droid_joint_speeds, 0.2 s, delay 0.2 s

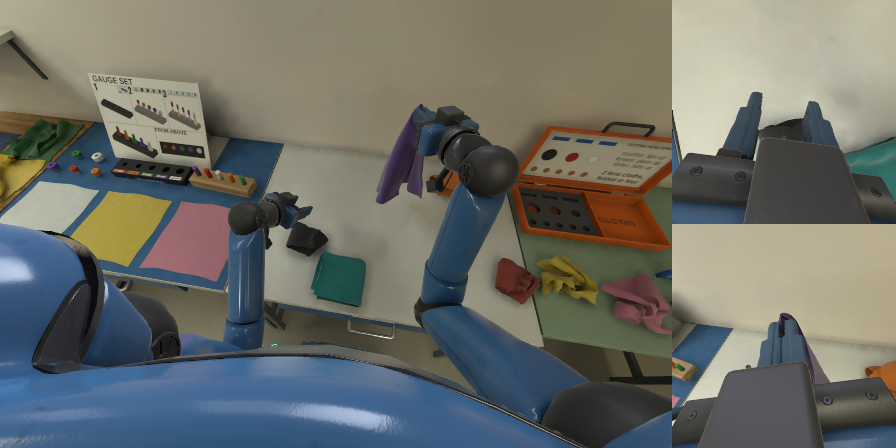R joints -10 24 137 12 -87 -4, 594 -83 1215, 90 36 -25, 37 -93 0, 4. L joints 6 -6 135 19 -84 -30, 505 187 953, 70 -26 -67, -45 -88 -13, 44. Torso joints 633. Base. Head 10 58. Camera 98 12 1544, 52 9 -85, 17 -98 0

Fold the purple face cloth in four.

[-0.01, 0.00, 0.00, -0.01, 0.01, 0.00, 1.00, 0.00, 0.00, 0.00, 0.00, 0.00, 0.00, 0.53, 0.000, 0.000, 0.000, 0.00, 0.00, 0.00]
